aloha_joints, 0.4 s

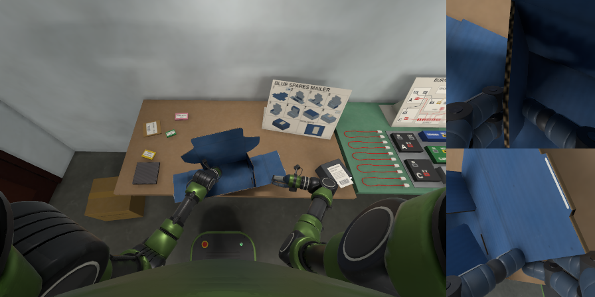R joints 41 -3 77 74 -107 60, 416 -259 889, 32 57 -76, -14 -76 -63, 0, tips 0 -5 139, 12 10 144, -12 8 143. L joints -27 -10 91 4 -41 137, 457 79 850, 29 27 -92, 52 -85 -9, 0, tips 0 8 144, 12 -6 147, -12 -5 146. Torso joints 781. Base. Head 0 60. Camera 99 -1 1770, 50 0 -87, 0 -100 0
[-0.478, -0.167, 1.593, 0.065, -0.716, 2.396, 0.00, 0.000, 0.008, 0.144, 0.012, -0.006, 0.147, -0.012, -0.005, 0.146, 0.710, -0.056, 1.343, 1.287, -1.860, 1.048, 0.00, 0.000, -0.005, 0.139, 0.012, 0.010, 0.144, -0.012, 0.008, 0.143, 0.781, 0.000, 0.000, 0.000, -0.001, 1.049]

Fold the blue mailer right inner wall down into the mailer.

[-0.477, -0.167, 1.591, 0.070, -0.718, 2.393, 0.00, 0.000, -0.011, 0.135, 0.012, 0.014, 0.136, -0.012, 0.013, 0.136, 0.753, -0.153, 1.428, 1.293, -1.833, 1.044, 0.00, 0.000, 0.005, 0.135, 0.012, -0.004, 0.139, -0.012, -0.002, 0.140, 0.781, 0.000, 0.000, 0.000, -0.002, 1.049]
